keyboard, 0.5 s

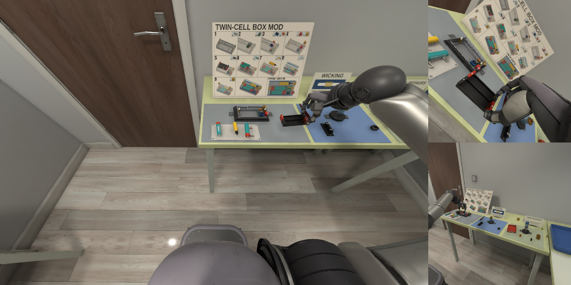R 306 338 348, 3 100 0, 0 0 100, 24, tips 13 14 104, 13 63 105, 5 38 53, -8 36 47. Base. Camera 456, 0 82 58, 100 0 0

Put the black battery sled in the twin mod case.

> a72 f31 w76 x16
